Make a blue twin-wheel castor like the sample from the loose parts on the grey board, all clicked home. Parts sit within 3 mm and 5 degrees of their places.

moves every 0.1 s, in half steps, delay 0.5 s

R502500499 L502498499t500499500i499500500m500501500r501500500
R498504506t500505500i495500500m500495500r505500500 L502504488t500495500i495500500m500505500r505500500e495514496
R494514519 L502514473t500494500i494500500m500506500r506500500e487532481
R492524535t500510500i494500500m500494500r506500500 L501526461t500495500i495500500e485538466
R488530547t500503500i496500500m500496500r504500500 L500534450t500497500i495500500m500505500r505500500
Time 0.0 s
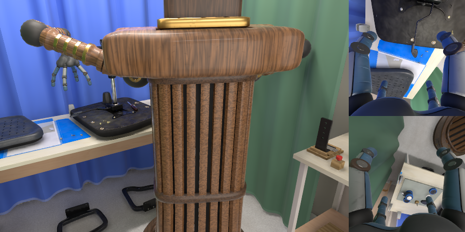C522 R598594668500600500400500493196t500390679i609500679m500609679r391500679e666538591 L340588623500600500600500507195t500610679i610500679m500390679r390500679e356509520

R488530547t500502500i496500500m500496500r504500500 L503534449t500498500i495500500m500505500r505500500
R491524537t500501500i496500500m500496500r504500500 L502526457t500498500i496500500m500505500r505500500
R496514522i496500500m500496500r504500500 L502514473t500497500i497500500m500504500r504500500
Rt500503500 L503504489t500497500m500502500r502500500
R502500499t500500499i501500500m500501500r499500500 Lt500497500
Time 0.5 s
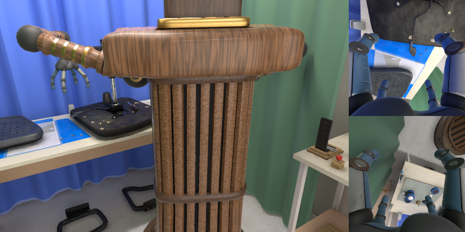C522 R595599676500600499400500493184t500399679i602500679m500602679r398500679e662541596 L339594615500600500600500507186t500603679i602500679m500397679r397500679e353515512

Rt500507502i488500502m500488502r512500502 Lt500497501i494500501m500506501r506500501
Rt500501500i499500500m500499500r501500500 Lt500489502i481500502m500519502r519500502
R502498499t500507501i490500501m500490501r510500501 Lt500498500i497500500m500503500r503500500
Rt500498498i505500498m500505498r495500498 Lt500502499i506500499m500494499r494500499
R505496497t500498499 L503494497
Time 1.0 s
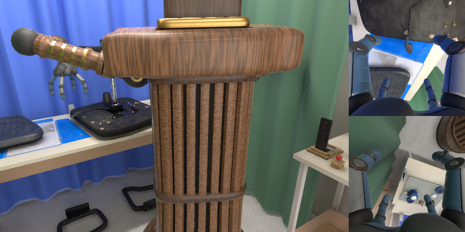C522 R594603681500600499400500493177t500402679i598500679m500598679r402500679e658543600 L339598609500600500600500507176t500598679i598500679m500403679r403500679e353517506

hold
hold
R501500498
Ri501500500m500501500r499500500
B500500501
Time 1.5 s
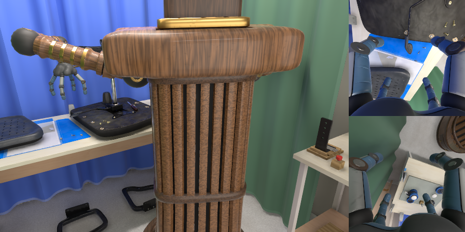C522 R594603682500600500400500493170t500404679i594500679m500594679r406500679e658543600 L339598609500600500600500507171t500596679i595500680m500406679r406500679e353516506

B501498508
L501498496 B502494520
B504490534
B505486545
B507483555
B508482563
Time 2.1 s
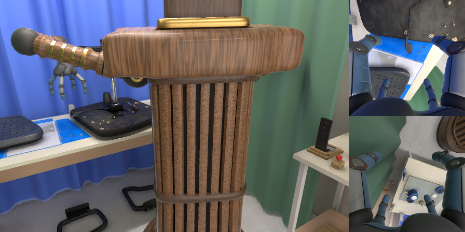C522 R594603682500600500400500493175t500403679i597500679m500597679r403500679e658543601 L339598609500600500600500507173t500597679i597500679m500404679r404500679e353516504

B508480569
B509479572
B509479573
B509480570
B508481565
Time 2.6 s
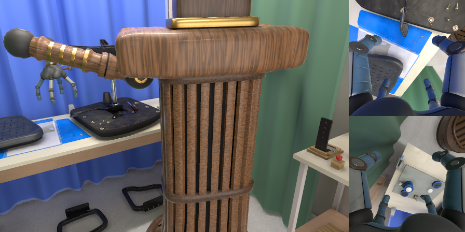C522 R569603695500600500403500477175t500403679i597500679m500597679r403500679e643543629 L330598580500600500597500524173t500597679i597500679m500404679r404500679e362516477

B507483559
B506486550
B504489538
B503493526
B501497513
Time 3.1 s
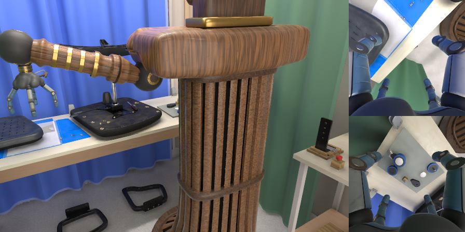C522 R523603707500600500413500451175t500403679i597500679m500597679r403500679e613543663 L324598531500600500587500549173t500597679i597500679m500404679r404500679e384516441

hold
hold
hold
hold
R506500502t500502500i498500500m500498500r502500500 L513498519506504502500t500498500
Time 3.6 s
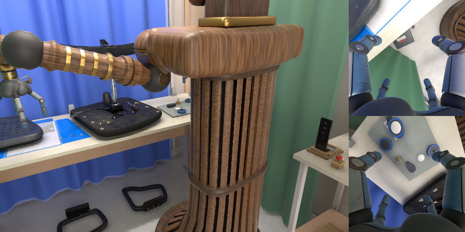C522 R497603708501600500421500438175t500403679i597500679m500597679r403500679e596543676 L327598504500600500579500562173t500597679i597500679m500404679r404500679e397516426

R508502502t500505501i494500501m500494501r506500501 L525498541512510502500t500496501i496500501m500504501r504500501
R510504503t500515502i479500503m500479503r521500503 L540498562518516501500t500487501i484500502m500517502r517500502
R511504503t500504500i496500500m500496500r504500500 L547500579524520503500t500497500i496500500m500504500r504500500
R511504503i500500499m500500499r500500499 L551500588527522506500
R511506503500498500500t500496498i504500498m500504498r496500498 L553500589529522507500t500495500i491500500m500509500r509500500
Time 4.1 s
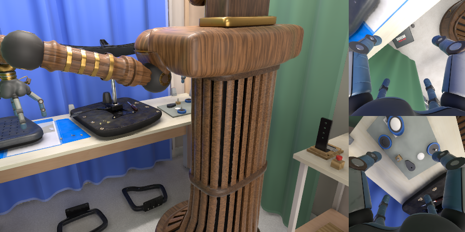C522 R497603707500600500421500438175t500403679i597500679m500597679r403500679e596543676 L328598504500600501579500562173t500597679i597500679m500404679r404500679e397517426

R511506503t500501499 L553500589529522507500t500501499i501500499m500498499r498500499
R513506504t500504500i494500500m500494500r506500500 L552502591529522509500t500495500i489500500m500511500r511500500
R513506504t500515501i479500500m500479500r521500500 L554502591529522509500t500503499i505500499m500495499r495500499
R511506503t500505500i496500500m500496500r504500500 L554502591530522511500t500500499i502500499m500498499r498500499
R511504505t500507500i491500500m500492500r509500500 L552502591530520513500i505500499m500495499r495500499
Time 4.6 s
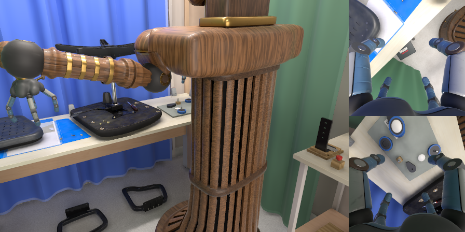C522 R499604708500600500421500438159t500410679i588500679m500589679r411500679e598545676 L339598525499598521588492546161t500591679i590500680m500410680r410500680e397525422

R511504503500498500500t500495500i506500500m500506500r494500500 L552502591530520513500t500498500i500500499m500499499r499500499e484552512
R511506503i503500500m500503500r497500500 L554502591530520513500i499500500
R511506503t500499500i503500500m500502500r497500500 L554502591529518515500t500497500i498500500m500502500r502500500
R511506503t500504500 L552502591528518517500
R511504503t500506500i498500500m500498500r502500500 L554504591528518517500t500498500i497500500m500503500r503500500
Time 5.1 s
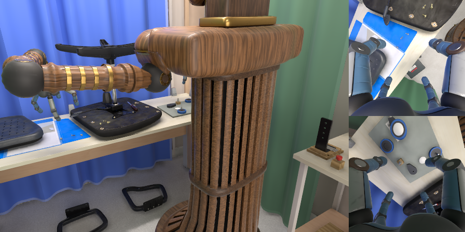C522 R502606710500600500422500438138t500419679i577500679m500577679r423500679e600546675 L354599551497589546597490524155t500588679i587500679m500413679r414500679e394539422

R513504504t500505500i495500500m500495500r505500500 L555504587528514517500t500496501i492500501m500509501r509500501
R513506504t500511499i484500499m500484499r516500499 L558502584525512514500t500499500i498500500m500503500r503500500
R511506503501498502500t500503500i497500500m500497500r503500500 L569502577519506508500t500498500i494500500m500506500r506500500
R511504503t500501500i496500500m500496500r504500500 L580504568512500502500t500490500i485500500m500515500r515500500
R511502503500500500500t500499500i503500500m500504500r497500500 L590504556506494493500t500498500i499500500m500499500r499500500
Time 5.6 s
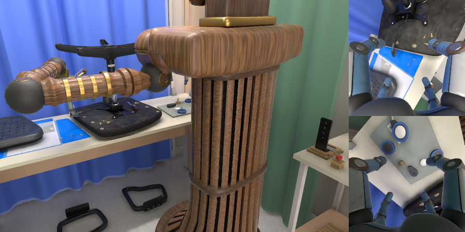C522 R505608711501600500422500437141t500419679i580500679m500579679r420500679e603547675 L369599577497573568600500504151t500585678i586500679m500414679r414500679e389553428

R510502503t500502500i499500500m500499500r501500500 L594502549502490488500t500495500i494500500m500506500r505500500
R510504503i495500500m500495500r505500500e500496500 L596502548500490487500t500503500i507500500m500493500r493500500
R511504503t500509500i486500499m500485499r514500499 L596504548498490487500t500499500i503500500m500497500r498500500
R512502502500498500500t500504500i498500500m500498500r502500500 L596502548498488487500t500501500r497500500
R510502501t500510499i489500499m500489499r511500499 L598502548498488487500i500500499m500500499r500500499
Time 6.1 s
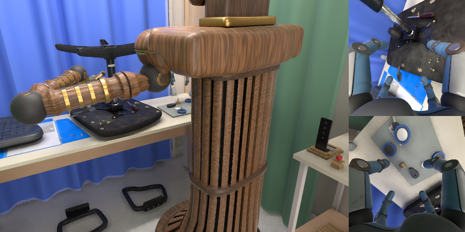C522 R508610712500600500423500436126t500426679i571500679m500571679r429500679e605548674 L388600599497561579600506499131t500578679i574500679m500427679r427500679e383565440

R510502501t500501500i504500500m500504500r496500500 L596504548498488487500t500496500i494500500m500507500r506500500
R510504503t500502500i501500500m500501500r499500500 L595504547497490489500t500498500i499500500m500502500r502500500
R510504503 L596502548497490489500t500495500i494500500m500506500r507500500
R510502501t500503500i499500500m500499500r501500500 L597502546498488487500t500490499i486500499m500513499r514500499
R510502501t500505499i492500499m500492499r508500499 L595502545498488487500t500498500i498500500m500503500r502500500
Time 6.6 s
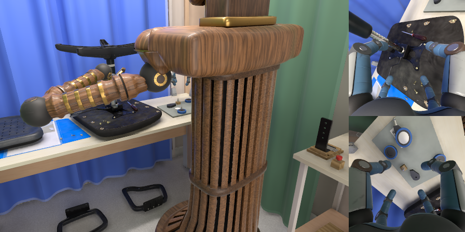C522 R510611713500600500423500436112t500433679i564500679m500564679r436500679e607548674 L414601612496563578599493511136t500578679i578500679m500422679r422500679e375576467

R508502500t500502500i498500500m500498500r502500500 L595502547499488489500t500501500m500498500r497500500
R508502500t500504500i494500500m500494500r506500500 L595504547499488489500t500503500
R510502501500498500500t500512498i484500497m500485497r516500497 L595504545498488487500t500499500i501500500m500498500r498500500
R510502501t500503500i498500500m500498500r502500500 L595502545498488487500
R508502500t500507499i490500499m500490499r510500499 L595502545499488489500t500498500i498500500m500502500r502500500
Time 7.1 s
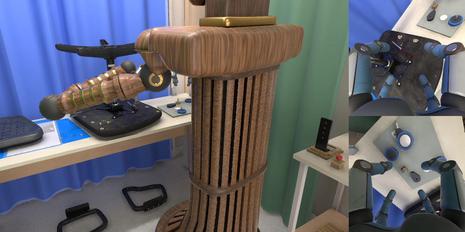C522 R513612714500600500423500436107t500437679i564500679m500564679r436500679e609549673 L442603625496566575596481522117t500570679i567500679m500433678r433500678e375583504

R506502500t500498501i505500502m500505502r495500502 L595502545499488489500t500495500i493500500m500507500r507500500
R508502500t500500501i501500501m500501501r499500501 L593504544500488487500t500498500i498500500m500502500r502500500
R508502500t500499501 L584506546498488487500t500495500i494500500m500506500r506500500
R508502500t500501501i499500501m500498501r501500501 L572508546493488488500t500499500i499500500m500501500r501500500
R508504500t500503499i496500499m500496499r504500499 L547512552489486486500e559514561
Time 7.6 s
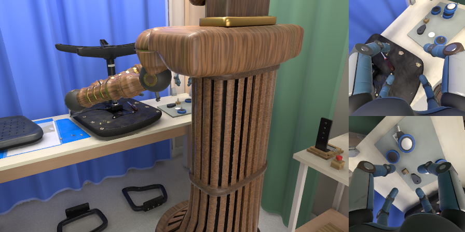C522 R516614715500600500424500435088t500445678i552500677m500552677r448500677e611550673 L468604638495569573589471534123t500571679i571500679m500429679r429500679e388587541

R510504501t500510497i485500496m500485496r515500496 L523520555484484483500t500499500i499500500m500501500r501500500
R510504503500498500500t500504500i497500500m500498500r503500500 L506524558480482482500
R510504503t500506499i491500498m500491498r509500498 L494526561478482483500t500497500i498500500m500502500r502500500
R512506502t500498502i503500502m500503502r497500502 L490526562475482484500t500495499i493500499m500507499r507500499
R512504502t500501500i498500500m500498500r502500500e504500499 L490526562475480484500t500498500i498500500m500502500r502500500e521496521
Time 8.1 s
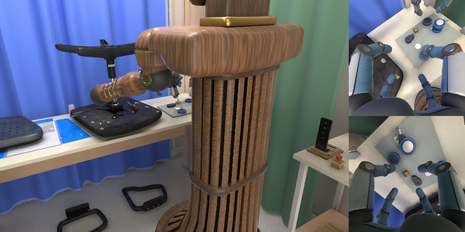C522 R518615716500600500424500435087t500446679i553500679m500553679r447500679e613551672 L492607651494573568580463547113t500567679i566500679m500434679r434500679e407589566

R511504503t500509497i487500496m500487496r513500496 L492528562477478487500t500496499i494500499m500506499r506500499e547492539
R510504501t500503500i498500501m500498501r502500501 L492528562476478489500t500499500i499500500m500500501r500500501e555488546
R512506502t500502501 L492528562476478489500t500497500i494500500m500505500r505500500e557482546
R511506503502498501500t500499501i501500501m500501501r499500501 L490526562476478491500t500499501i500500501m500500501r500500501e562476545
R511504503t500511496i484500494m500484494r516500494 L489526559478478491500t500497500i495500499m500505499r505500499
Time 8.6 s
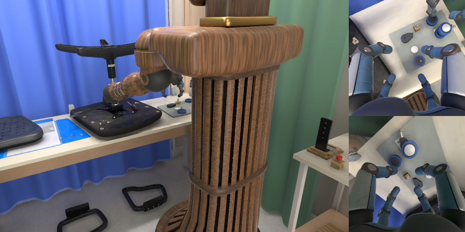C522 R521617718500600499424499434072t500453678i544500677m500544677r456500677e615552671 L493615668496587548564465569105t500563678i562500679m500438678r438500678e419589576

R510504501t500503501i498500501m500498501r502500501 L489524557479478494500t500499500i501500500m500501500r501500500
R508504500 L491522550480480496500t500498500i497500500m500503500r503500500
R506502500t500494502i506500503m500506503r494500503 L493518544484482497500t500500501i502500501m500499501r499500501
R506502500t500504499i493500498m500493498r507500498 L492516539486484498500t500499500i501500500m500499500
R506502500t500501500i499500500m500499500r501500500 L492514533488486498500i501500500m500499500r499500500
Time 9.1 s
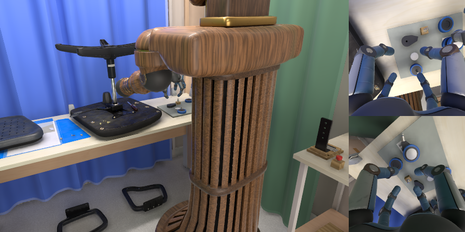C522 R524619719500600500425500434063t500457678i540500678m500540678r460500678e617553670 L491624686498597523543480588099t500560679i558500679m500441679r441500679e436583589

R504502499t500508498i491500497m500491497r509500497 L493510529492488500500t500499500
Rt500498501i505500502m500504502r495500502 L495504517496494501500
R501496496t500500501 L497500503
R501496496i506500502m500506502r494500502
hold
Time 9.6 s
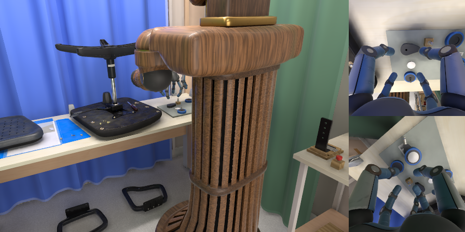C522 R527621720500600500425500434054t500461678i534500677m500534677r466500677e619554670 L490631699500600503526497597096t500558679i558500679m500442679r442500679e457571599

hold
hold
R499498498 L499496496
R497498495 L496496493
hold
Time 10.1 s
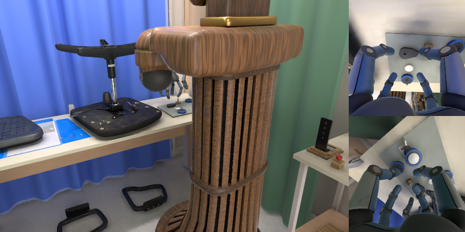C522 R527621720500600500425500434055t500462679i537500679m500537679r463500679e619554670 L489632702500600499522501598096t500558679i558500679m500442679r442500679e463568601

hold
hold
L501502496t500499500m500501500r501500500
L499522496i499500500
L499546496500498500500t500495499i492500499m500508499r508500499
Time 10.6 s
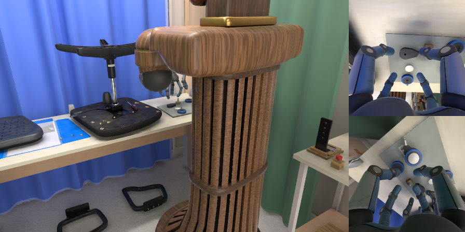C522 R527621720499600500425500434056t500462679i538500679m500538679r462500679e619554670 L488632702500600500522500598096t500558679i558500679m500442679r442500679e462568601

L499560496t500498500i498500500m500502500r502500500
L499562496t500493500i494500500m500506500r506500500
L499550496502500499500i496500500m500504500r504500500
R499496496 L502536494
L500526494502500501500t500495500i496500500m500505500r505500500
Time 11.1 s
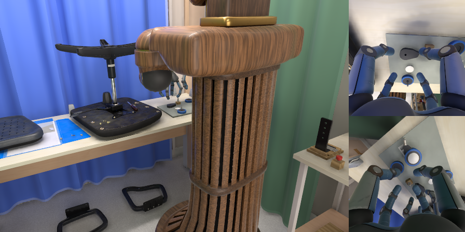C522 R527621720499600500425500434056t500462679i538500679m500538679r462500679e619554670 L488638702500600499522501598092t500556679i556500679m500444679r444500679e464570600

L499516496i496500500m500504500r504500500
L501506496i496500500m500504500r504500500
Lt500496499i495500499m500505499r505500499
Lt500491497i487500496m500513496r513500496
Lt500484494i478500492m500522492r523500492
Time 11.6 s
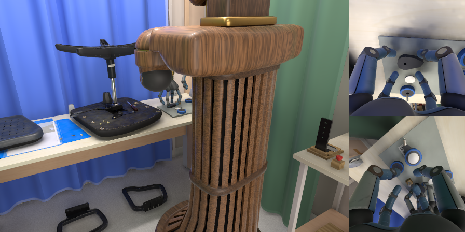C522 R527621720499600500425500434056t500462679i538500679m500538679r462500679e619554670 L488650702500600500521500598079t500549679i550500679m500450679r450500679e465576600

Lt500481493i473500489m500526489r527500489
Lt500505502i507500503m500493503r493500503
Lt500499500i498500501m500503500r502501500
Lt500491497i488499496m500513495r513501495
Lt500486494i480500491m500521491r521500491
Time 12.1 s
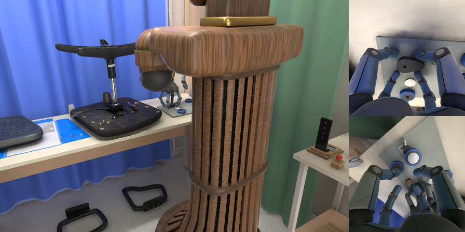C522 R527621720499600500425500434056t500462679i538500679m500538679r462500679e619554670 L488652702500600500521500598059t500540677i540500676m500461676r461500676e466576599

Lt500486494i480500491m500520491r520500491
Lt500486494r520501491
Li481499491
hold
hold
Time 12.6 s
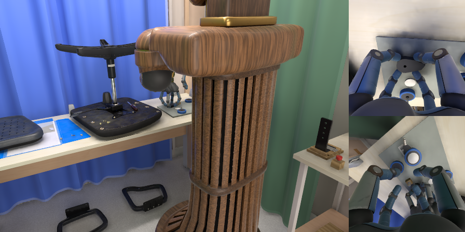C522 R527621720499600500425500434056t500462679i538500679m500538679r462500679e619554670 L488652702500600500521500598052t500537677i534500676m500466676r466500676e466576599

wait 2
Rt500502499i497500499m500497499r503500499 L499482496
R499498498500498500500t500506498i492500497m500492497r508500497 L499466496
Rt500502499i497500499m500497499r503500499 L499448496
Rt500506498i491500497m500491497r509500497 L498436493
R491498495t500499501i501500501m500501501r499500501 L498434487501500498500
R479500494t500505498i493500497m500493497r507500497 L494440479501498496500e473498494
R459504492501500498500t500498502i504500503m500504503r496500503 L487454465503496490500
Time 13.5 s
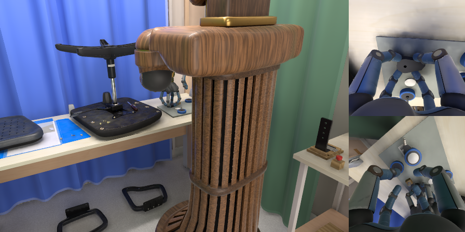C522 R527621720499600500425500434054t500463678i536500678m500536678r464500678e619554670 L488650702500600500521500598050t500536676i534501675m500466676r466499676e465575600

R442508491t500501500i498500500m500498500r502500500e447502518 L484468449504496487500
R428512491t500507497i490500496m500490496r510500496e436502518 L478482439505494485500
R424512490t500501500i499500500m500499500r501500500e435508516 L478490435505494483500i481498492r520503491
R438510490t500497502i505500503m500505503r495500503 L482492447505496485500
R457508491i509500504m500509504r491500504 L489498459501496490500
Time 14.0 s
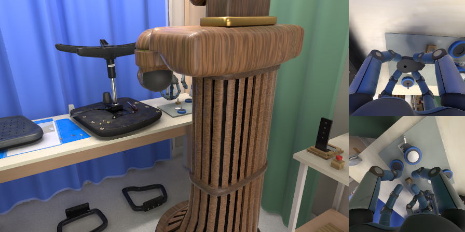C522 R524622719500600500426500433041t500469677i529500676m500529676r471500676e615555671 L488634700502600502520498598050t500536676i534501675m500466676r466499676e453575597

R480502496 L496498478
R495498496 L500500492499500498500
hold
hold
hold
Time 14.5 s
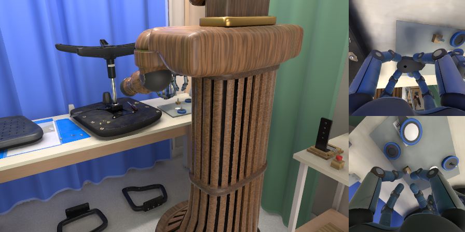C522 R505625718501600500426500433042t500468678i530500678m500530678r470500678e600556675 L482630685515599508515490598050t500536676i534500676m499466676r466500676e433588585

hold
L499498498
hold
R499496498 L499498498
hold
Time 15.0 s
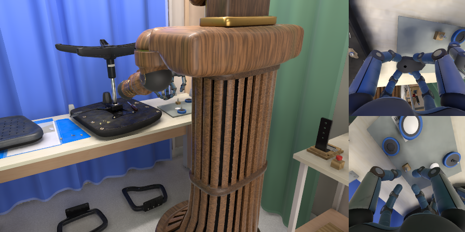C522 R504626718500600500426500433047t500467679i533500679m500533679r467500679e599556676 L482630684516598508514490598050t500536676i534500676m499466676r466500676e433589585

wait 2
R501522498t500501500i499500500m500499500r501500500
R501548498t500507497i491500496m500491496r509500496 Li482499491m502519491
R501560498t500502500i498500500m500498500r502500500e494532498
R501558498t500504501i497500501m500497501r503500501
R499548496i499500502m500499502r501500502
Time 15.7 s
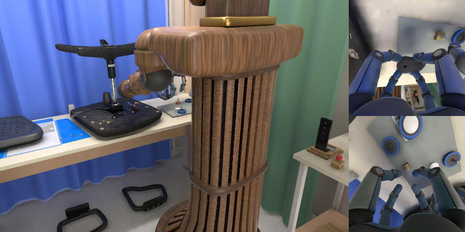C522 R503626718500600500426500433047t500467679i533500679m500533679r467500679e599556676 L482630684516598508514490599050t500536676i534500676m499466676r466500676e433589585

R499536498t500504501i496500501m500497501r504500501
R501524498t500505500i495500500m500495500r505500500
R499516496t500508497i490500496m500490496r510500496
R499508496t500502500i497500500m500498500r503500500
R501500498m500500501
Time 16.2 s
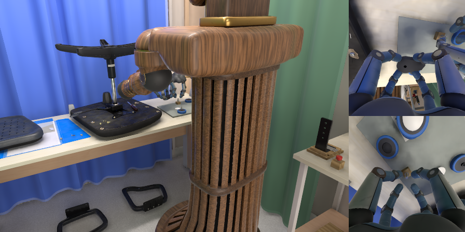C522 R503641718500600500426500433038t500472679i529500679m500529679r471500679e598564675 L482630684516598508514490598050t500536676i534501676m500466675r466500676e433589585

Rt500498501m500502502
Rt500502500i498500500m500499500r502500500
Rt500503498i496500498m500496498r504500498
Rt500511495i484500492m500484492r516500492
Rt500501500i499500500m500498500r501500500
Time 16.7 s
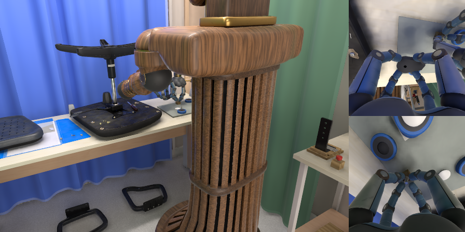C522 R503645718500600500426500433027t500477679i523500679m500523678r477500678e598567675 L482630684516598508514490599050t500536676i534501676m500466675r466500676e433589585

Rt500508496i488500494m500488494r512500494
Rt500514491i479500486m500480487r521500486
Rt500520487i472500480m500473480r528500480
Rt500513492i479500486m500481487r521500486
hold
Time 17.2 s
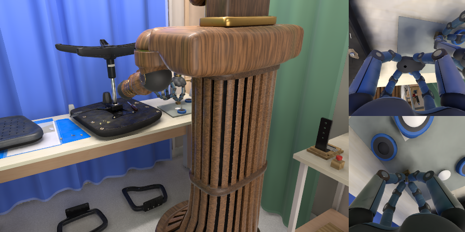C522 R503645718500600500426500433011t500484676i514500675m500514675r486500675e598567675 L482630684516598508514490599050t500536676i534501676m500466675r466500676e433589585

Rt500516490i474500481m500476483r526500481
Rt500517489i472500480m500475482r528501480
Rt500517488i472500479m500475481
Rr528500479
hold
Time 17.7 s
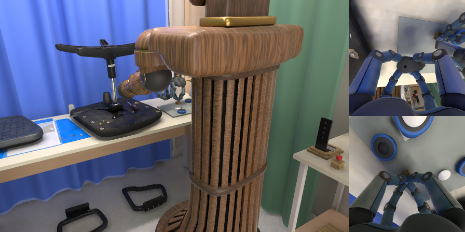C522 R503645718500600500426500433004t500488674i512500674m500511673r488500674e598567675 L482630684516598508514490599050t500536676i534501676m500466675r466500676e433589585

Lt500486493m502518492r520503490
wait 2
R499480498
R499462498e493480504
R501444496e499468504
R501432496499500502500e499468504
R501430498496502505500 L499496502501498496500
R503436497495504509500 L500496506503496490500
R505448497491504516500 L502498513507494483500
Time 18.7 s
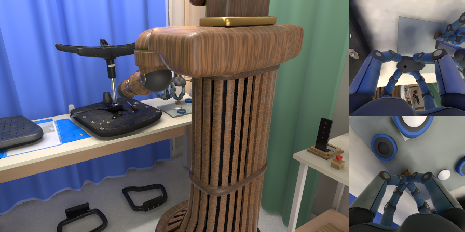C522 R503642718500600500426500433004t500488674i512500674m500511673r488500674e598564675 L482630684516598508514490599050t500536676i534501676m500466676r466500676e433589585

R505458497487506523500 L503498520509492478500
R507466498484508526500 L501500523510490474500
R507470498483506528500e538530486 L503498526511488470500
R507470496483506530500e536532486 L503498524511490470500
R508466494483508530500 L502498521509490469500
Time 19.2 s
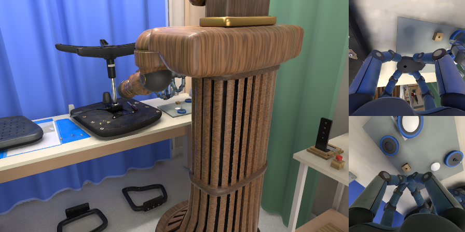C522 R504625718494600498425494435004t500488674i512500674m500511673r488500674e603559675 L482630685521597509512488599050t500536676i534501676m500466676r466500676e432590584

R510466495483508528500 L502498521509490469500
R510466495483508528500 L502498521509490469500
R509466492483506528500 L502500521509490469500
R505472491484504526500 L503500520509492471500
R495490488486504519500e505534489 L502500513504494478500
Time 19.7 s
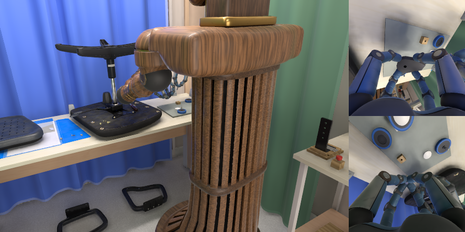C522 R505616717468593485426465443004t500488674i512500674m500511673r488500674e615567670 L484629693544587520498479598050t500536676i534501676m500466676r466500676e431597580

R484508485490504514500e497526495 L502498509505496485500
R477516485e490526497 L501498502
R481518486499500504500e485522500 L501498498501498496500
R488512490
R497502495500500500500 L501498496
